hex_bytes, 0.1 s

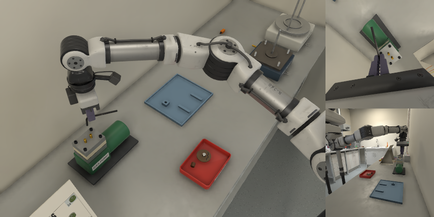R -191 675 562, 1 100 0, 40 -1 -92, 4. Base. Camera 866, 2 75 66, 100 -3 0

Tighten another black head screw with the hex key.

800800800800800800FFF800800800
